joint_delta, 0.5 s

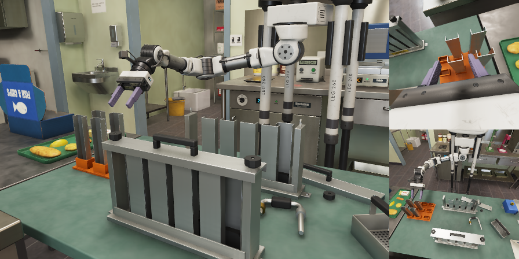R joints 79 77 -76 93 -105 53 5, 862 -282 203, 77 11 -63, 13 -99 -2, 65. Torso joints 675. Base. Camera 1484 522 387, -75 -61 -27, -63 78 -3

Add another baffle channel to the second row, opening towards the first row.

R482487488479484483497500 B500500500
